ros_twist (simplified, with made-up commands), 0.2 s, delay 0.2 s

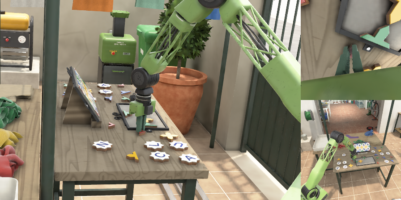R 847 -63 2, 0 0 -100, -18 -98 0, 9. Base. Camera -64 1502 699, 47 -83 -29, -85 -51 9

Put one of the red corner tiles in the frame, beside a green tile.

twist: {linear: {x: -0.010, y: -0.033, z: 0.084}, angular: {x: 0.00, y: 0.00, z: -0.17}}
gripper: {position: 0.000}
cmd_vel: {linear: {x: 0.000, y: 0.000}, angular: {z: 0.00}}
